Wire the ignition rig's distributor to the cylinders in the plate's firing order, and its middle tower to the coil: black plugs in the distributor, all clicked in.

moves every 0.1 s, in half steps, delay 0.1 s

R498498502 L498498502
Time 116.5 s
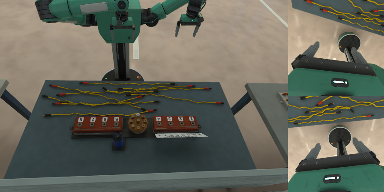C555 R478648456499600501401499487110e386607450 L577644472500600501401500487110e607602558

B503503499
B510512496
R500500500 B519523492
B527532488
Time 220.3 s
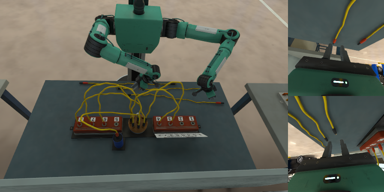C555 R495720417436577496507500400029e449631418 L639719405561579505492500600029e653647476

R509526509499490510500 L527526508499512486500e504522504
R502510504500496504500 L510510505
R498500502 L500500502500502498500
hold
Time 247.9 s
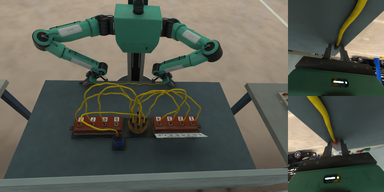C555 R402737441429571497504500400028e362650448 L577736447571570502497500600028e607638430

hold
R502500502500500500472 L500502500500500502472
hold
hold
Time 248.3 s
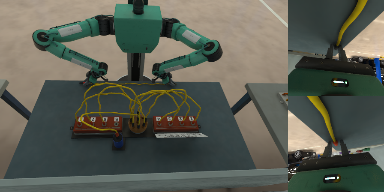C555 R402737441429570497504501400017e362650448 L577736447571571502497500600015e607638430

hold
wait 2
R504472500498500494500 L500474502500500504500
R506442500499500488500 L498440502499500510500
R506414504500500478500 L496410504498500522500
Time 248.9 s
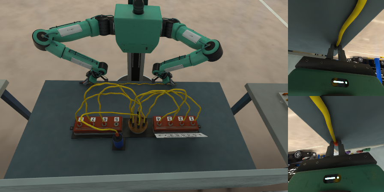C555 R403733440431573497505500400015e358647453 L576732447569572502497499600015e611633434

R506402504500500466500 L496398504498500534500e597424599
R508412505503500458500 L496410504497500544500e613448623
R510428501503500452500 L492426503498500550500
R515444493502500450500 L488442501500500550500
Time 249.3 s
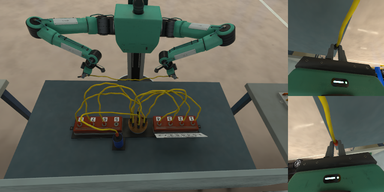C555 R404714441454589498504500400015e344645480 L575712447546589501497501600015e635622459

R519454487502500448500 L484450499498498550500
R521460481502502448500 L482458497498496552500
R526466476502506450500 L480464495496494552500
R531472466500510450500 L477472488496490552500
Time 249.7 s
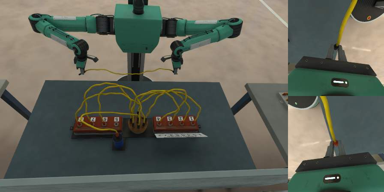C555 R408704437492600500503500400015e339652495 L571702447508600500495500600015e653633483

R531478456499514452500 L475478480496486550500e535550569
R534486450497518452500 L474484472495482548500
R536490446495520452500 L472488466493480548500
R538494443493522453500 L473494460491476545500
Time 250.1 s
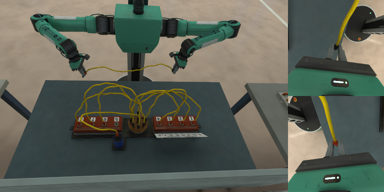C555 R414700429524597499493500400015e339654498 L566698443475597497486500599015e658641494

R541496439491526457500 L473496456489474543500
R545498431489530459500 L470498450487470541500
R549500425489532463500e503486480 L464500443485466537500
R560502418488538469500 L455500431486462529500
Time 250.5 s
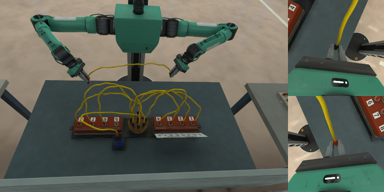C555 R423700414553584485474500404015e339655497 L559697432447583481466500594015e661649501

R573502411490542477500 L445500422486458521500
R581506410493544487500 L438500417491458513500
R585506412496546496500 L432498415498458506500
R584506418498544498500e557456382 L432498413500458502500
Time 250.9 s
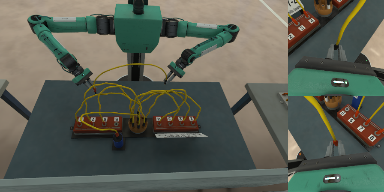C555 R441701392557572460442500419015e346644476 L546698413446571455436500577015e654642480

R582506424498542500500e563484382 L434498413498458502500
R584506426498542500500e573498381 L434496409498458502500
R586506426498544500500e587496380 L433496403498456500500
R574508421498542500500e592498392 L437502399498458500500
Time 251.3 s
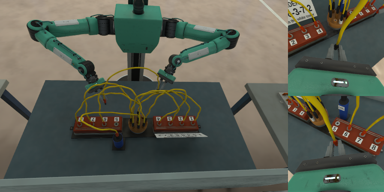C555 R456703376543572446421501438015e357642457 L534698395460570441417499556015e641638458

R558508418498538500500e589506408 L437506399500462500500
R544508423498528500500e579504428 L437510401500470500500
R531510432498518500500 L439510407498482500500
R522518451498510502500 L453518430498490500500
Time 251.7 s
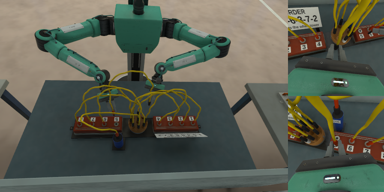C555 R470706356526572436407501463015e378642435 L519700369479571433405500530015e614638434

R514524471498506502500 L469524456498494500500
R507518488 L485518479
R502504498 L494506496
hold
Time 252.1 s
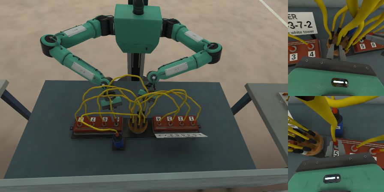C555 R472710350523572434406500466015e382645431 L514704360481570431404500526015e608641430

hold
hold
hold
hold
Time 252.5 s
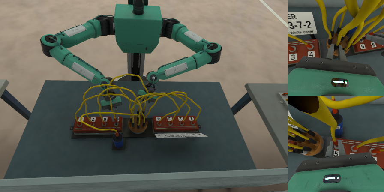C555 R473710350523571434406500466015e382645431 L513704360481570431404500526015e608642430

L500496504
R502498502
L502496502
hold
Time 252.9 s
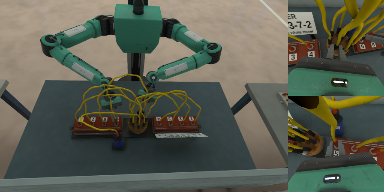C555 R473710350523571434406500466015e382645431 L513704360481570431404500526015e608641430

hold
R500504504 L502504502
R500512504 L504510502
R500514502 L504512502
